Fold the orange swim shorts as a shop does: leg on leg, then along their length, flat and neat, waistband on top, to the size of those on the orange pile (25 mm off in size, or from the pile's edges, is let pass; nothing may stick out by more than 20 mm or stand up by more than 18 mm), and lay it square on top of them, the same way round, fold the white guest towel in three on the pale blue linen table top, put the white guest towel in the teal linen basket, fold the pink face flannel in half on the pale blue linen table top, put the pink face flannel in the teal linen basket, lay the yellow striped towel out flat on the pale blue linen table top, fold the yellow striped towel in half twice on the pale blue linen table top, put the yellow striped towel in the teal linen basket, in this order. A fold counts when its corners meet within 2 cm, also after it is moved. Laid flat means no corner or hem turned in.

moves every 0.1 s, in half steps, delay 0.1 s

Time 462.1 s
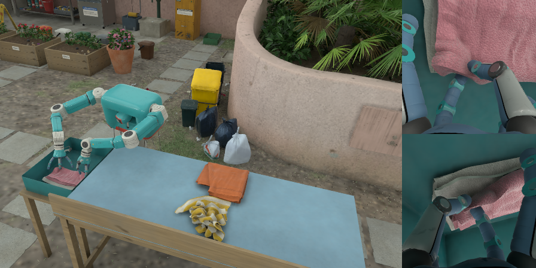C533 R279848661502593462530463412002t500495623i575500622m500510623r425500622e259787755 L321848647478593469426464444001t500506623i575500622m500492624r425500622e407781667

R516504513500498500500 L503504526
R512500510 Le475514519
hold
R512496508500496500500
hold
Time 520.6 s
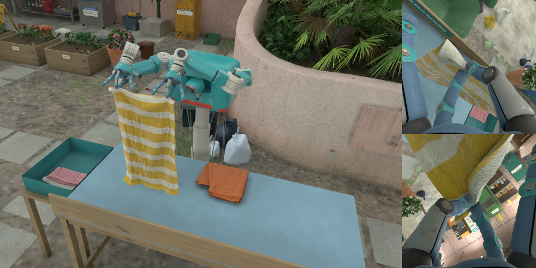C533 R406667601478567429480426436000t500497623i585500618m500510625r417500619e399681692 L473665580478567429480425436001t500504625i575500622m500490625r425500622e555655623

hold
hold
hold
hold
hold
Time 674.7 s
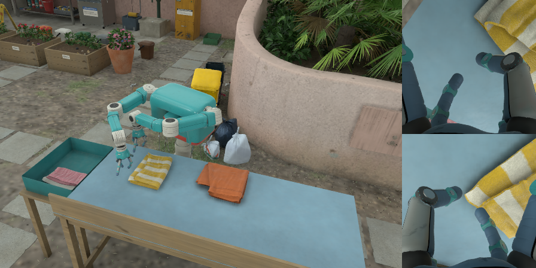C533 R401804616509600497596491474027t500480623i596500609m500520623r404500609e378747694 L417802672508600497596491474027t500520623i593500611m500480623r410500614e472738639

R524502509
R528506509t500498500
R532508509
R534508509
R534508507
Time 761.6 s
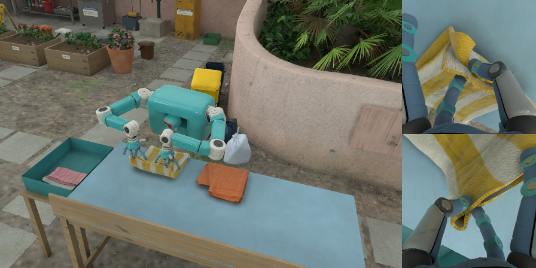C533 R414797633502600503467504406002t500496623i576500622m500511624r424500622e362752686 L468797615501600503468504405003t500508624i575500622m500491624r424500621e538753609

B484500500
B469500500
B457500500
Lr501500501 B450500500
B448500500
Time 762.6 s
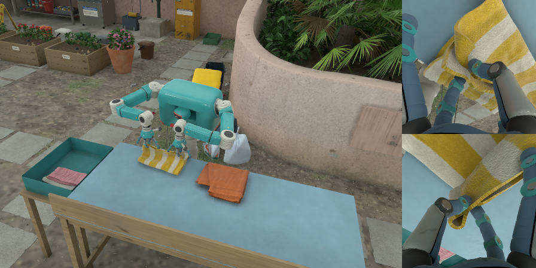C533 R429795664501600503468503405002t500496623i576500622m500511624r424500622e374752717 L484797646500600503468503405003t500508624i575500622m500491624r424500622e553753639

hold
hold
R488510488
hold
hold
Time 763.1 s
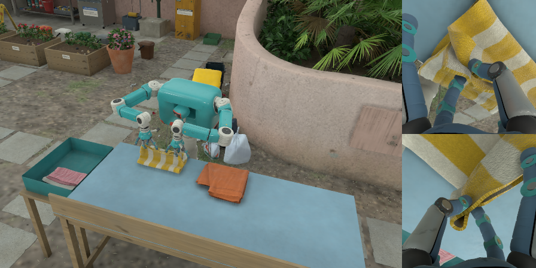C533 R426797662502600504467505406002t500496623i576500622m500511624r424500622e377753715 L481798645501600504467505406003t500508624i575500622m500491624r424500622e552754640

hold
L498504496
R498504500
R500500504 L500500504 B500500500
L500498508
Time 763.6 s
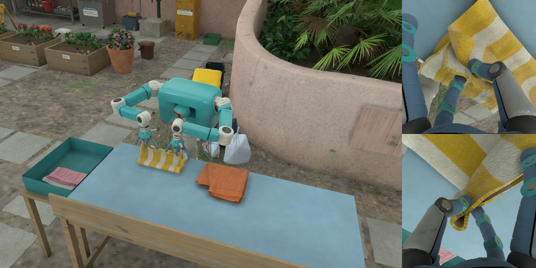C533 R427797663502600504467504406002t500496623i576500622m500511624r424500622e377753715 L482797645501600504467504406003t500508624i575500622m500491624r424500622e552754640

hold
hold
R500504508498500500500 L502504506498500500500
R503504518496500502500 L505504516496500502500
R505504526494500502500 L507504526494500502500
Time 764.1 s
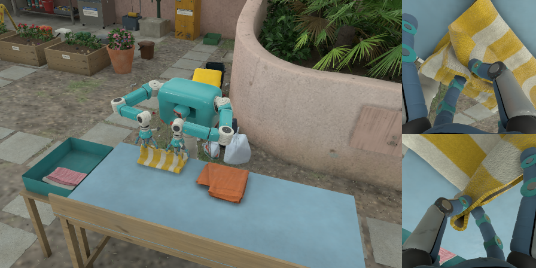C533 R427797664502600503468503405002t500496623i576500622m500511624r424500622e377753716 L482797646501600503467503406003t500508624i575500622m500491624r424500622e552754640

R507506532492500502500 L509506530492500502500
R507510532492500502500 L511508532492500502500
R507512532492500504500 L511510532492500502500
R507512532492502504500 L511512530490500502500
R505512532492502504500 L509512530490500502500
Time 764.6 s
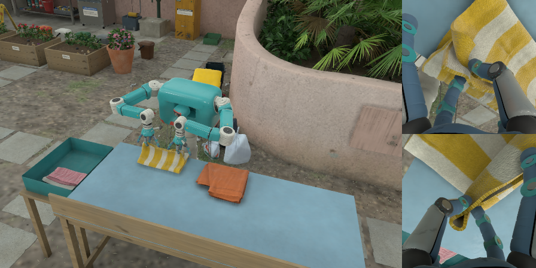C533 R429798671499600496468496405001t500496623i576500622m500511624r424500622e374754719 L484799653498600497467496406003t500508624i575500622m500491624r424500622e554755641

R505514532492500504500 L509512532492500502500
R505516532492500502500 L509514532492500502500
R505518530492500502500 L509516530492500500500
R505518528492500504500 L509518528492500500500
R505520526494502504500 L509520528492500500500
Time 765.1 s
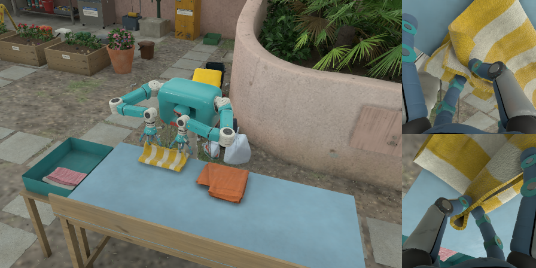C533 R432802678497599488468488406001t500496623i576500622m500511624r424500622e371757722 L486802660496599488468488406003t500508624i575500622m500492624r424500622e554757641

R505522526494502502500 L511522528494500502500
R505524526492500502500 L509522526494500502500
R505524524494500502500 L509522522494500500500
R503522520496500502500 L507518520494500500500
R500516514496500502500 L505514516496500500500
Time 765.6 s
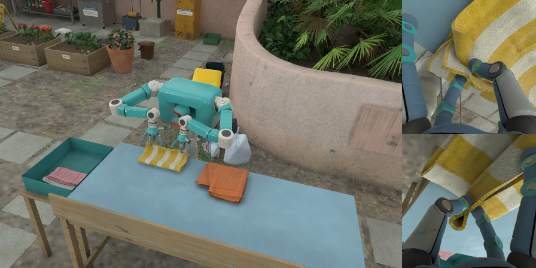C533 R434807684494598482468481407001t500496623i576500622m500511624r424500622e371761723 L488807666493598483468481407003t500508625i575500622m500492624r424500622e554761641

hold
L502506504
hold
R498504504
hold
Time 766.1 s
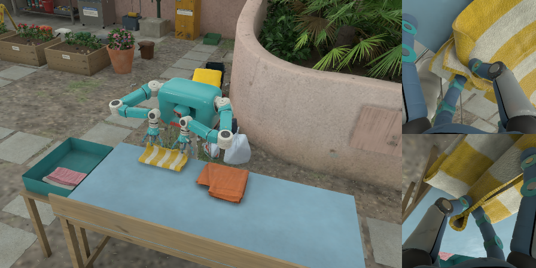C533 R434809685494598480468479407001t500496623i576500622m500511624r424500622e371762724 L489809668493598481468480407003t500508625i575500622m500492624r424500622e553762642

R498506508 L502504506498500500500
R498510510498502502500 L502508510496500500500
R498514514496502502500 L502512514
R499516516496500502500 L503514516496500500500
R499516516496500502500 L505516516494500500500
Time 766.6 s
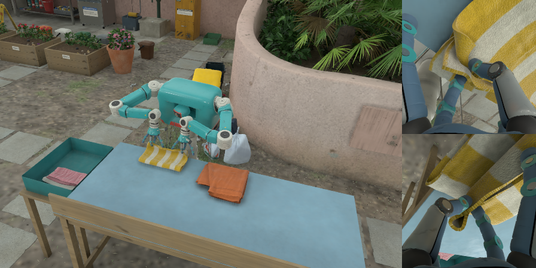C533 R434810687493598479468478408001t500496623i576500622m500511624r424500622e371763724 L489810669492598480468478408003t500508625i575500622m500492624r424500622e552763642

R501516516496500502500 L505516516494500500500
R501518516496500502500 L505516516496500500500
R499520516496500502500 L505518516496500500500
R498520514496500502500 L505520516496500500500
R500520514496502502500 L504518514494500500500
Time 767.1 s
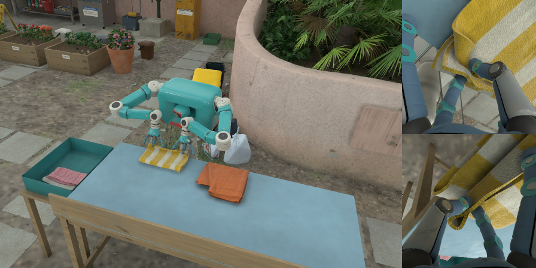C533 R435814690492597475469474409001t500496623i576500622m500511624r424500622e370766726 L490814673491597476468474409003t500508625i575500622m500492624r424500622e551766643

R500518512496502502500 L504516512
R498514510 L504512510
L502508506498500500500
hold
hold
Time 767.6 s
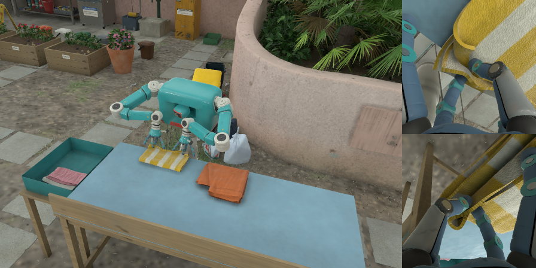C533 R435817692491596473468471410001t500496623i576500622m500511624r424500622e371769727 L490817675490596473469471410003t500508625i575500622m500492624r424500622e549769644

hold
L502502506502500498500
L502502508504500496500
L500504510504500496500
L498502512504500498500
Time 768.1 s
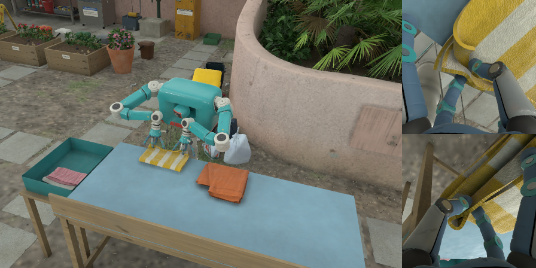C533 R435817692491596473468471410001t500496623i576500622m500511624r424500622e371769727 L490817676490596474468472409003t500508625i575500622m500492624r424500622e549769644

L500502512504500498500
L500502510504500498500
hold
L500502506502500498500
hold
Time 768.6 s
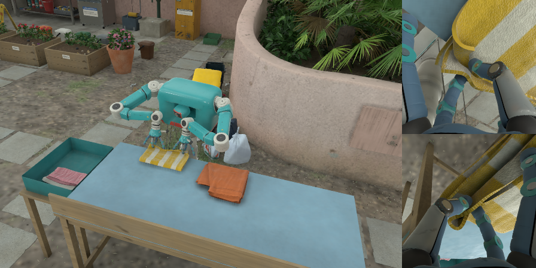C533 R435818692491596473468471410001t500496623i575500622m500511624r424500622e371769727 L490817677491597477468475408003t500508625i575500622m500492624r424500622e549769644

hold
Rm500467473 Lt500474481m500533473
Rt500515488i505500497m500475481r495500497 Lt500482487i505500498m500524482r495500497
Rt500498497i512500494m500493494r488500493 Lt500498495i512500494m500505494r486500492
Rt500485500i515500491m500507499r485500491 Lt500510498i517500489m500490499r485500491
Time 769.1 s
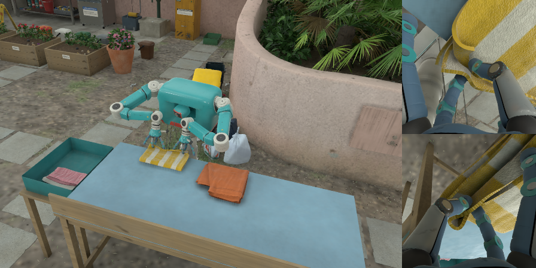C533 R435818692491596473468471410002t500496623i576500622m500511624r424500622e371769727 L490817677492597477468476408003t500509625i576500621m500492624r423500622e548769644

R498504502t500484501i514500491m500510500r486500490 Lt500511499i514500490m500487500r488500492
Rt500486501m500512501r489500492 Lt500510500i510500492m500486501r492500494
Rt500495500m500506500 Lt500505500i506500495m500493501r494500495
Rm500502500 Lt500501500m500498500
Rt500502500i503500497m500499500 L498502502t500499500m500501500r498500498
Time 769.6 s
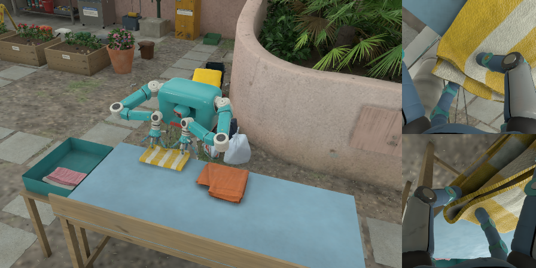C533 R435818692491596473468471410029t500478623i592500612m500521623r404500609e371769727 L490817678492597478468476408029t500521623i595500610m500479623r406500610e548769644

Ri503500497
Ri503500497
R500500506i502500498 L500502506r498500498
R500500508502500500500 L500500508502500498500
R502500510506500498500i502500498 L502500512506500498500
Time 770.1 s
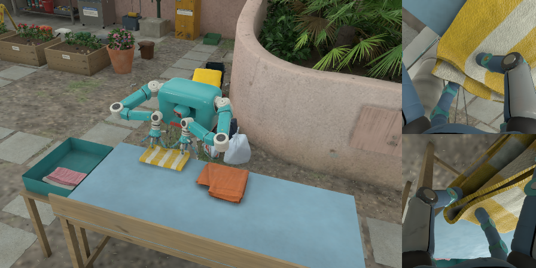C533 R435818692491596473468471410026t500480623i592500612m500520623r403500608e371769727 L490817678492597478468476408027t500520623i596500608m500480623r406500610e548769644

R502500512508500498500i504500496 L502498514508500498500
R505500516508500496500 L504498514508500498500
R505498518510500496500 L505498516508500498500
R503498518510500498500 L505498518508500496500
R505496518510500498500 L507496518508500496500
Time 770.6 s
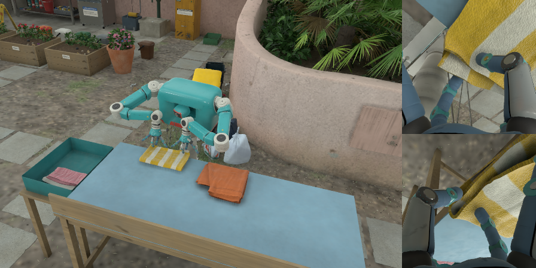C533 R436817696493598480468479408026t500480623i592500612m500520623r403500608e371769727 L491816681494599484468483407027t500520623i596500608m500480623r406500610e549770644

R507496520510500496500 L507496518508500496500
R507496522510500496500 L507496522510500496500e506486494
R505496522510500496500 L505494522510500498500e504478494
R505496520510498496500 L505492518508500498500e506478494
R505494516510498498500 L504492514506500498500e506484494
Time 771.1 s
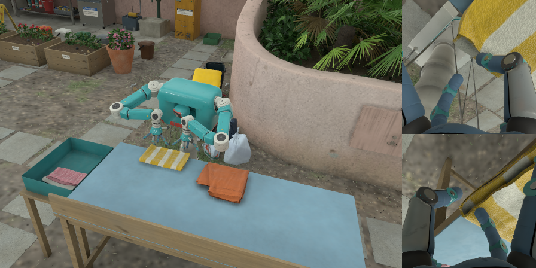C533 R438816701496599489467489406026t500480623i592500612m500520623r403500608e371769727 L493815686497600493467492406027t500520623i596500608m500480623r406500610e548768644

R502492510508500498500e502486492 L502492508506500498500
R500488504 L500488504
R500484502 L498484502
R500480504 L498480504
R498476504500500500500 L498476502
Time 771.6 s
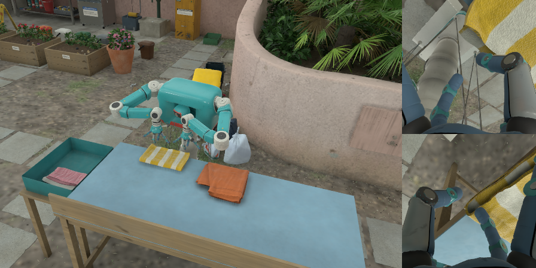C533 R439812702498600495467495406026t500480623i592500612m500520623r403500608e371766726 L494811687499600497467497406027t500520623i596500608m500480623r406500610e548765643

R498474504 L500476502
R498476502 L500480502
R500480502 L498482502
R500486504 L498486502
R500492502
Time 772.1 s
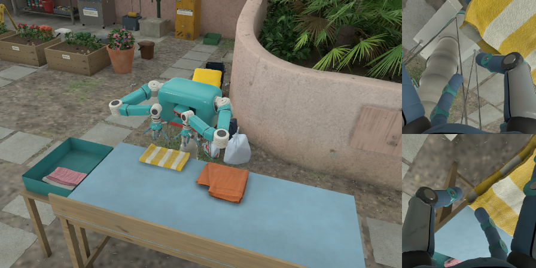C533 R439805703498600495467495406026t500480623i592500612m500520623r403500608e370762724 L494805687498600497467496406027t500520623i596500608m500480623r406500610e547761642

hold
hold
R498504504
B499500500
B490500500
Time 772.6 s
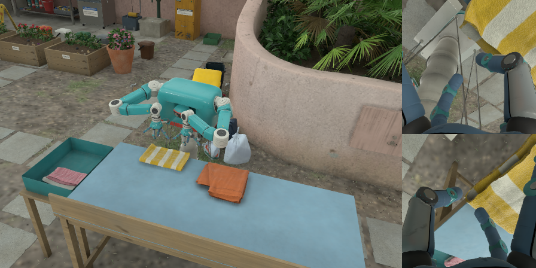C533 R439804702498600495467495406026t500480623i592500612m500520623r403500608e370761724 L494804687499600497467496406027t500520623i596500608m500480623r406500610e547760642

L500500502 B475500500
B463500501
B460500501
B467500501
B480500501
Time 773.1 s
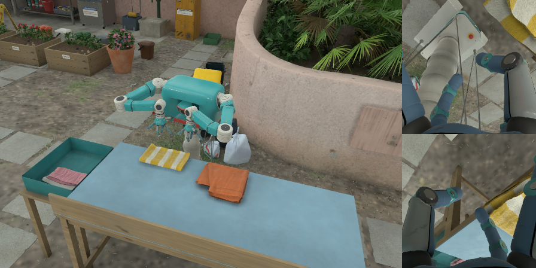C533 R445804717498600495467494406026t500480623i592500612m500520623r403500608e376761737 L500804700498600496467496406027t500520623i596500608m500480623r406500610e553760654

hold
hold
hold
hold
hold
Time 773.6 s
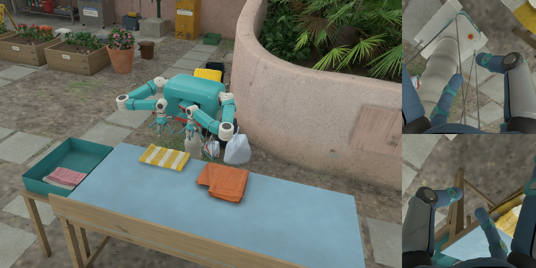C533 R446804720499600495467495406026t500480623i592500612m500520623r403500608e378761742 L501804704499600497467497406027t500520623i596500608m500480623r406500610e556760659

hold
B500500500
B495500500
B482500500
B467500500
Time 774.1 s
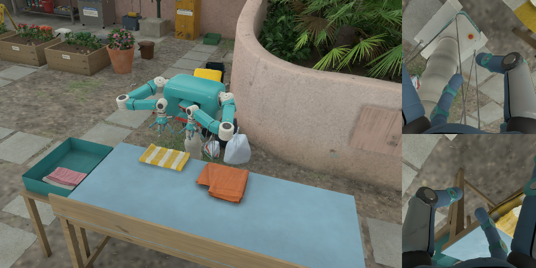C533 R446804721499600495467495406026t500480623i592500612m500520623r403500608e379761743 L502804705499600497467497406027t500520623i596500608m500480623r406500610e556760660

B457500499
B454500499
B458500499
B469500500
B484500500
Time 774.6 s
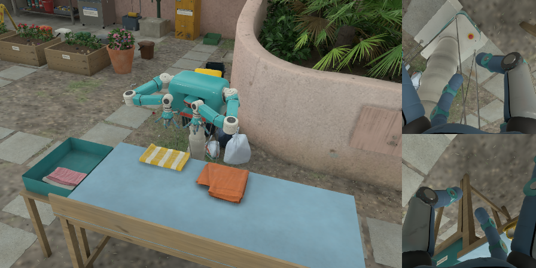C533 R455804741498600495467495406026t500480623i592500612m500520623r403500608e387761762 L511804725499600496467496406027t500520623i596500608m500480623r406500610e565760679

hold
hold
hold
hold
hold
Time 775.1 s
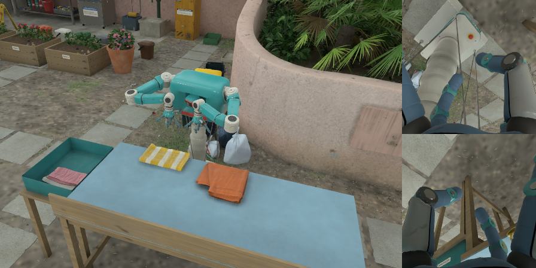C533 R457804744499600495467495406026t500480623i592500612m500520623r403500608e389761766 L512804728499600497467496406027t500520623i596500608m500480623r406500610e566760683

hold
R500502500498496500500 L500502500498500500500
R500500498496490502500 L500502498496500502500
R498500496494484504500 L498504496494500502500
R498500494494482504500 L498504494494500502500
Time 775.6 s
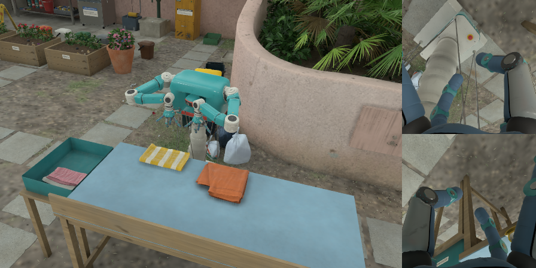C533 R457804744498600494470493405026t500480623i592500612m500520623r403500608e389761765 L512804728498600495467495406027t500520623i596500608m500480623r406500610e566760683

R498500492492478504500 L496504492492500502500
R496500492492476504500 L496504490490500502500
R496500490490472506500 L496506490488500504500
R496500490490470508500 L496506490488500504500
R496498490490470508500 L496504490488500504500
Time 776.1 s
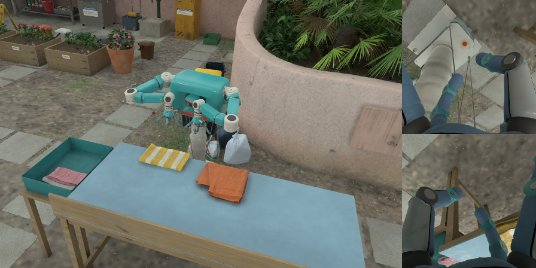C533 R455804741496599486492486401026t500480623i592500612m500520623r403500608e388759765 L511805725496599487467486406027t500520623i596500608m500480623r406500610e565759683

R496500488490470508500 L496504488488498504500e496480496
R496500488490468510500 L496506488488498504500e494470496
R496500490490468512500 L496506488488500502500e492472496
R496500490490470512500 L496506488488500502500e492482498
R496500490490470512500 L494506488488500504500
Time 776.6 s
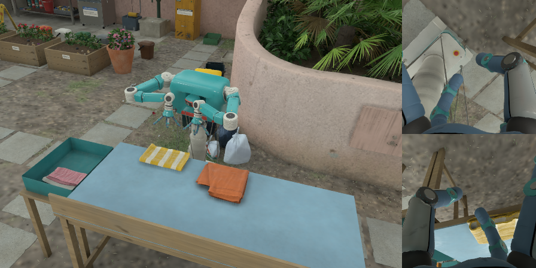C533 R454803738492597475523478405026t500480623i592500612m500520623r403500608e388756765 L509806721492597477469475408027t500520623i596500608m500480623r406500610e564755683

R496500488490470512500 L496506490490500504500
R496500488490472512500 L496504490490500504500
R496502488492472512500 L496506488488500504500
R496502490492470514500 L496506488488500504500
R496502490493470516500 L496506488488500504500
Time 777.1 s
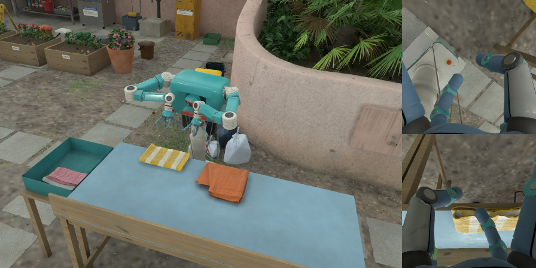C533 R453803734490593465551475418026t500480623i592500612m500520623r403500608e387753765 L508806718489594467470465411027t500520623i596500608m500480623r406500610e562754683

R496500488493472516500 L496506488488498502500e486478500
R494502488493472516500 L496504488488498502500e484472501
R494504490493472516500 L494504488488500504500e488476500
R496504490493472516500 L496506490488500504500
R498502488493474518500 L496506490488500504500
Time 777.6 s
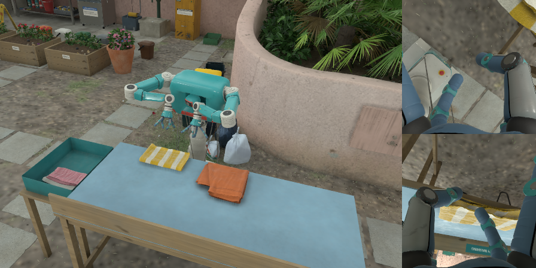C533 R451803730487589455574479437026t500480623i592500612m500520623r403500608e387751765 L506807714486589456472454416027t500520623i596500608m500480623r406500610e559750683

R496502488493474520500 L496506488488500504500
R496504490493474520500 L496506488488500504500
R496504490493474518500 L496506488488500504500e490490502
R496506490493474520500 L496506488488500502500e486482502
R496506488495474522500 L496504488488498502500e484480503
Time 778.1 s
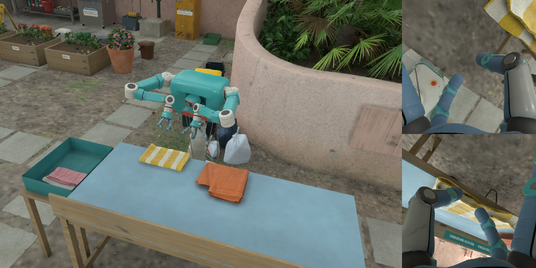C533 R450803727484582446591491459026t500480623i592500612m500520623r403500608e388748764 L505808710483583447474444421027t500520623i596500608m500480623r406500610e557750683

R496506488495474522500 L496504488488498504500e486484502
R496504488495476522500 L496506488488500504500e490492502
R496506490495476522500 L496506488488500504500e492498502
R496506488495478522500 L496506488488500504500e492498502
R494506488495478522500 L496506488488500504500
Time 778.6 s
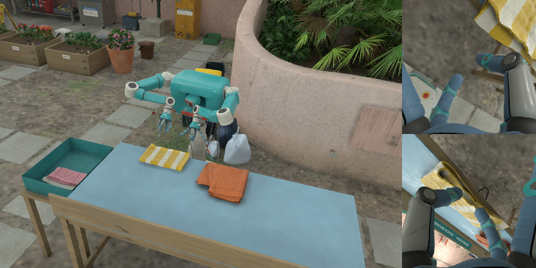C533 R448804723481576438598509482026t500480623i592500612m500520623r403500608e389745762 L503809706480576438476435428027t500520623i596500608m500480623r406500610e554748684

R496508490495478524500 L494506488488500504500
R496508490495478524500 L494506488488500502500
R496508488495478526500 L496506488488500502500
R494508488495478526500 L496506488488500504500
R496508490495480526500 L496506490488500504500
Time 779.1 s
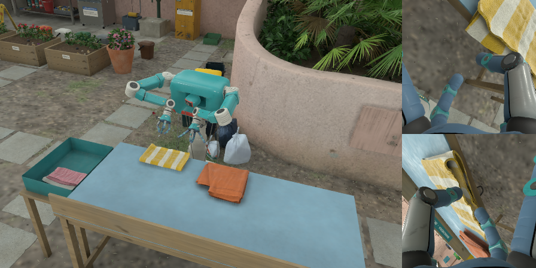C533 R447805719478568430595531501026t500480623i592500612m500520623r403500608e391743760 L502810703478568430479427435027t500520623i596500608m500480623r406500610e551749685

R496508490495480526500 L496506490488498504500
R496510488495480526500e518482485 L496506488488498504500
R496510488495482526500e516486486 L496506488490500504500
R496510488497482528500e514490488 L496504488488500504500
R494510490497482528500e518490487 L496504488488500502500
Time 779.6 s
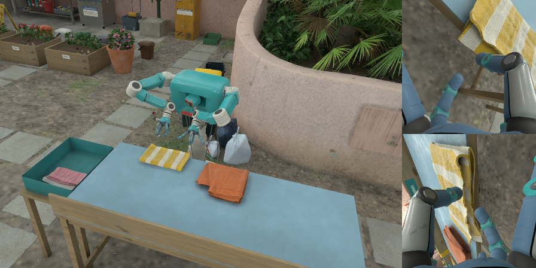C533 R445807716477559422582554516026t500480623i592500612m500520623r403500608e395741757 L500811699476559423482420443027t500520623i596500608m500480623r406500610e549750685

R494508488495484528500 L494504488488500502500
R496510488497484528500 L496506488488500504500
R496510488497484530500 L496506488488500504500
R496512490497484530500 L496506488488500504500
R496512490497486530500 L496506488488500504500
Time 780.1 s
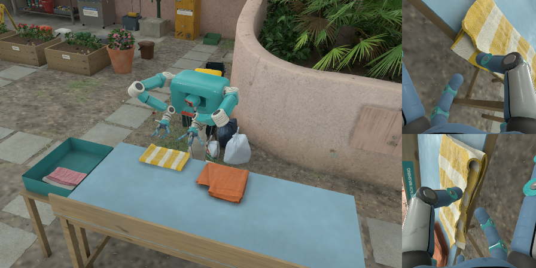C533 R443809712475549417561575526026t500480623i592500612m500520623r403500608e400740753 L499812695474550417485413453027t500520623i596500608m500480623r406500610e547752686

R496510488497486530500 L496506488488500504500
R496510488497486530500 L496506488488500504500
R496512488497488530500 L494506488488498504500
R496512490497488528500 L494506490490498502500
R496510490497490526500 L496504490492500502500
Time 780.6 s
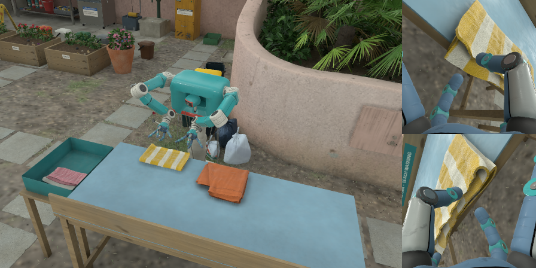C533 R442811709473539412534589530026t500480623i592500612m500520623r403500608e406740749 L497813692473539412489408463027t500520623i596500608m500480623r406500610e544754688

R496508492497492524500 L498504492492500502500
R498508494499494520500 L498504492492500502500
R498506496499496516500 L498504494494500502500
R500504496498496512500 L498504496496500502500
hold
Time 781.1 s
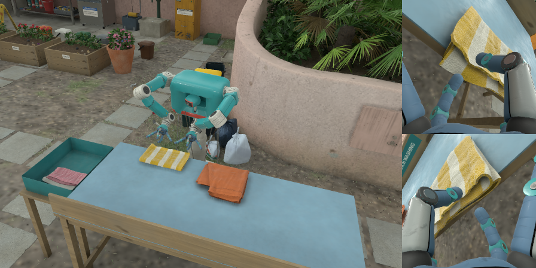C533 R441813706472532409512595530026t500480623i592500612m500520623r403500608e411741746 L496813689473532409491405469027t500520623i596500608m500480623r406500610e543755688

R500502500500500502500 L500502500498500500500
R500502502
hold
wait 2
L502502502
R502502502 L504502502
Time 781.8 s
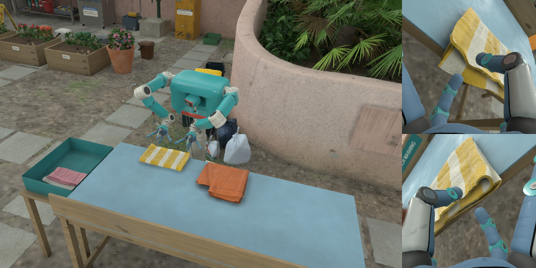C533 R441813706472531409509595530026t500480623i592500612m500520623r403500608e412741745 L496813689473531409491405471027t500520623i596500608m500480623r406500610e543756688

hold
R502502500
hold
hold
Lt500514501
Lt500521503
